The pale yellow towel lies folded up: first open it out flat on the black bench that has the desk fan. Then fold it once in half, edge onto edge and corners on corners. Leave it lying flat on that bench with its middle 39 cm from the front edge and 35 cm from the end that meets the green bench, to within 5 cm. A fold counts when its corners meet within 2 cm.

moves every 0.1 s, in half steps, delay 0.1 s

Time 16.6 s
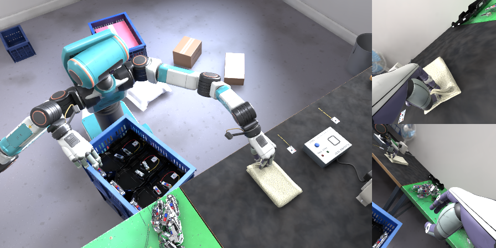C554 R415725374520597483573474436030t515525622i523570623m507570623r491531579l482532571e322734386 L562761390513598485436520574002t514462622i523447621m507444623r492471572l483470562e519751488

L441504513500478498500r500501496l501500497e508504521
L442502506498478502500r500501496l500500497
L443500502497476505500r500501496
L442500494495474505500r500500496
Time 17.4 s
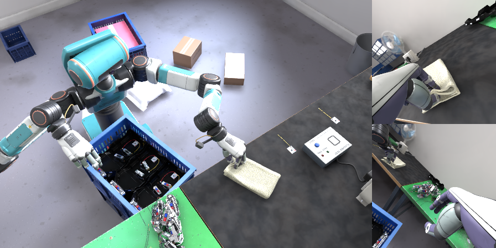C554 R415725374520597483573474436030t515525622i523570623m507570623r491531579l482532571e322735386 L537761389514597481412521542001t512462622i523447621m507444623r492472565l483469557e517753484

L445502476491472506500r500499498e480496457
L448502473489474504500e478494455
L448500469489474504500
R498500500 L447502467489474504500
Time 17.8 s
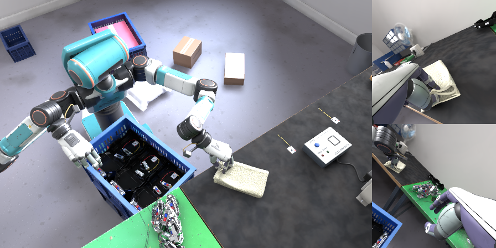C554 R415725374520597483573474436030t515525622i523570623m507570623r491531579l482532571e322735386 L526761383516596476404521520001t512462622i523448620m507444623r492471564l483469557e512753474

L449502467488474502500
L453502464490476502500
L454502460490476502500
L456502457490478500500
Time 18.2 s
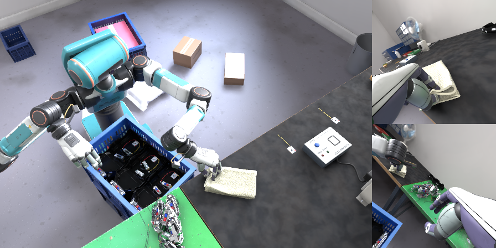C554 R415725374520597483573474436030t515525622i523570623m507570623r491531579l482532571e322735386 L515761375520594471402521499001t511462622i523448620m507444623r492471564l483469557e503753462

L458502457490480500500e452490448
L462502458492480499500
L467502461492482499500
L474502470494488501500
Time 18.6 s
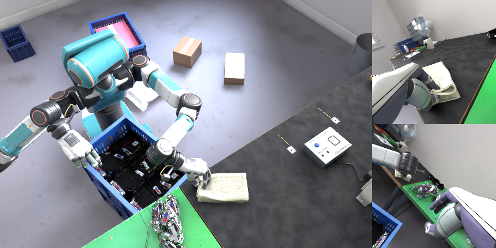C554 R415725374520597483573474436030t515525622i523570623m507570623r491531579l482532571e322735386 L507761366526591468404521483001t511462622i523448620m507443623r492471564l483469557e493751451

L485502482496494501500
L494502491
hold
hold
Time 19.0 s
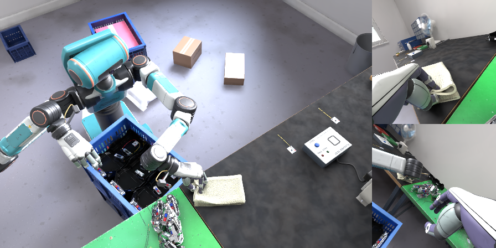C554 R415725374520597483573474436030t515525622i523570623m507570623r491531579l482532571e322735386 L505761364527591467404521480001t510462622i523448620m507443623r492471564l483469557e490751449

L504490497498500498500
L510474498497498494500
L516450499494496489500
L523432502489496486500
L529424505487498486500e508462509
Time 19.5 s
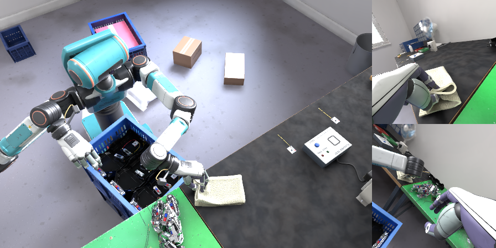C554 R415725374520597483573474436030t515525622i523570623m507570623r491531579l482532571e322735386 L507753363533587464406526477001t511461622i523448620m507443623r492471564l483469557e489746449

L536422508488500488500e513462514
L541422511486502490500e518466519
L543424514485504495500e523470524
L544424520485502497500e523470528
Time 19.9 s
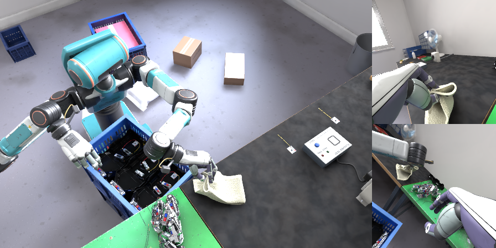C554 R415725374520597483573474436030t515525622i523570623m507570623r491531579l482532571e322735386 L516736365539581456408531474001t511461622i523448620m507443623r492471564l483469557e493738453

L543428523487502496500
L545428524489500496500
L546430530489496496500
L547438532489496496500
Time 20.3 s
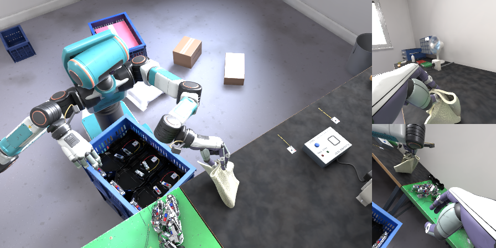C554 R415725374520597483573474436030t515525622i523570623m507570623r491531579l482532571e322735386 L526720370541575448409530472001t510461622i523448620m507443623r492471564l483469557e497732459

L549446536491496496500
L555466545493498497500
L558484552e539500546
Re501502496 L563500556e542508551
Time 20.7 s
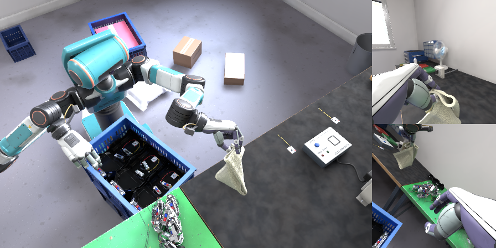C554 R415725374520597483573474436030t515525622i523570623m507570623r491531579l482532571e322734386 L538710378544571445410530468001t510461622i523448620m507443623r492471564l483469557e503730467

L561508558e542516551
L563522554e542524551
Re502500498 L559524554500498500500e536524550
L553538547504498501500e531526547
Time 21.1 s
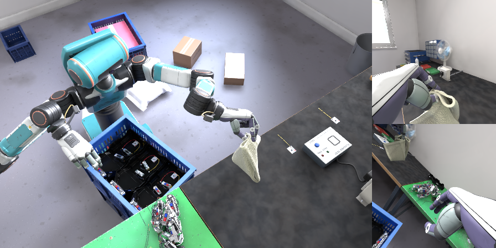C554 R415725374520597483573474436030t515525622i523570623m507570623r491531579l482532571e323735386 L552713391544571445410531468001t510461622i523448620m507443623r492471564l483469557e512735478

L549548544504498501500
L548564538505498503500
L545562534505498503500
R498496502498500500500 L539556534506498501500
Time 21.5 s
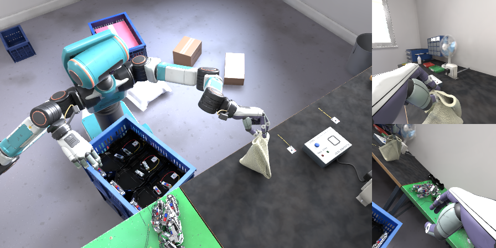C554 R415725374520597483573474436030t515525622i523570623m507570623r491531579l482532571e323735386 L564726400543574448410530468001t510461622i523448620m507443623r492471564l483469557e518743488

L536556528506498501500
L531552523507496503500
L526544520507498503500e508512519
L523544516507498503500
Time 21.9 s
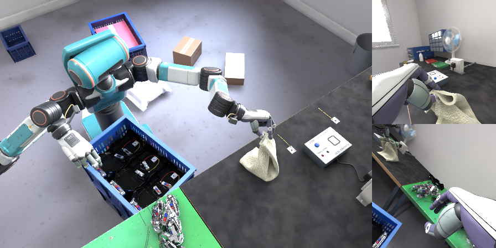C554 R415725374519597483573474437030t515525622i523570623m507570623r491531579l482532571e323735386 L571738406543577453410530468001t510461622i523449620m507443623r492471564l483469557e520748494

L523544516504498501500
L521544514504498501500
L523540516504498501500
L526536518504498501500
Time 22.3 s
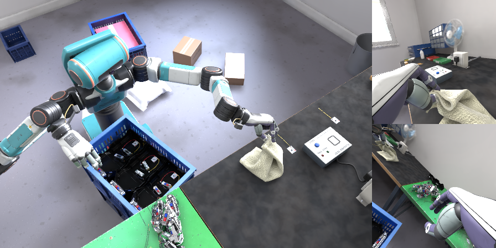C554 R415725374519597483573474437030t515525622i523570623m507570623r491531579l482532571e323735386 L576748409543579456410531468001t510461622i523449620m507443623r492471564l483469557e522753497

L525534516
L520524511
L514514510
L505504505
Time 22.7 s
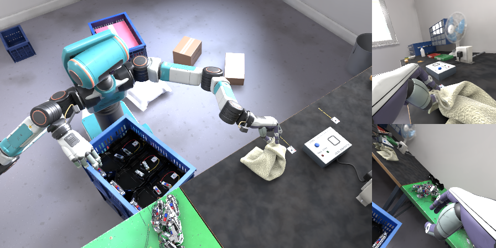C554 R415725374519597483573474437030t515525622i523570623m507570623r491531579l482532571e323735386 L581755412543580458410531468001t510461622i523449620m507443623r492471564l483469557e522755500

hold
L500500500
hold
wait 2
L496498499502504502500
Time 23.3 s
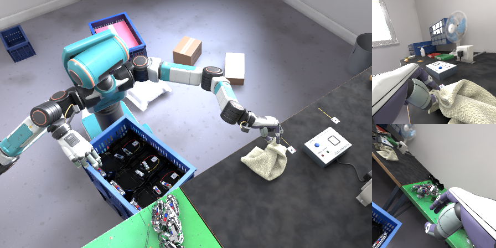C554 R415725374519597483573474437030t515525622i523570623m507570623r491531579l482532571e323735386 L582755412543580458410531468001t510461622i523449620m507443623r492471564l483469557e522755500

L491496496504510501500
L484494493509516502500
L478494490513522504500e501486508
L475492488515526505500
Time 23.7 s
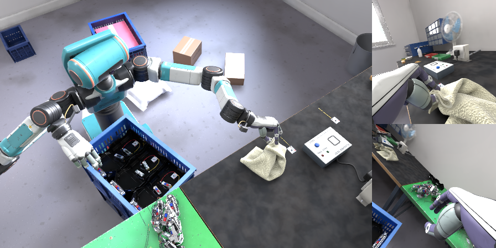C554 R415725374519597483573474437030t515525622i523570623m507570623r491531579l482532571e323735386 L579755411537583458407530478001t511461622i523449620m507443623r492471564l483469557e522754501

L474492489515528505500
L473496487515528505500
L474496489517528503500
L474498491516530501500
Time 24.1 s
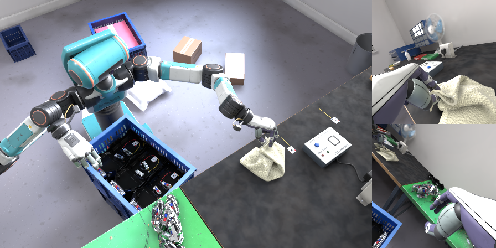C554 R415725374519597483573474437030t515525622i523570623m507570623r491531579l482532571e323735386 L573754408526589462404528502001t511462622i523449620m507444623r492471564l483469557e522752502

L476500492518530501500
L476500492518528501500
L476500490518528499500
L476502492518528499500
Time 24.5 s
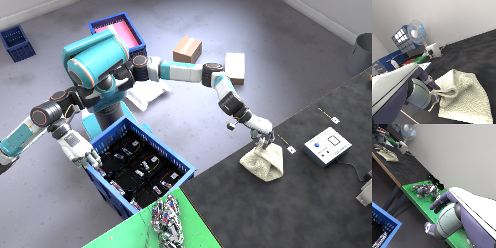C554 R415725374519597483573474437030t515525622i523570623m507570623r491531579l482532571e323735386 L567755406518594471407526527001t512462622i523449620m507444623r492471564l483469557e522751502

L476504492516528499500
L477504494516528497500e501490504
L477506494515528495500
L477508496515526495500
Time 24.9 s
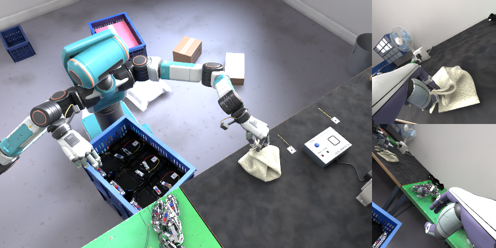C554 R415725374519597483573474437030t515525622i523570623m507570623r491531579l482532571e323735386 L562756405515597480416523550001t513462622i523449620m507445623r492471564l483469557e522749502

L479510496513524494500
L485508497509520494500
L492506499506512497500
L496502499502506500500
